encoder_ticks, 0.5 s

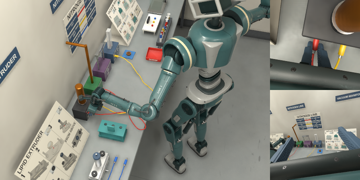R joints -2 74 77 118 -45 76 -5, 262 -332 658, 64 76 -7, 76 -64 3, 110. L joints -29 47 36 92 49 -71 14, 292 632 58, 27 19 -95, 59 -81 0, 14. Torso joints 479. Base. Camera -688 1049 1497, 51 -39 -77, -61 -79 -1
2022,2885,2919,3386,1533,2912,1993,110,1716,2580,2456,3090,2601,1239,2213,14,479,0,0,2048

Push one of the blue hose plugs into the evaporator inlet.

2022,2884,2919,3386,1533,2913,1993,110,1689,2581,2493,3119,2623,1214,2202,48,479,0,0,2048
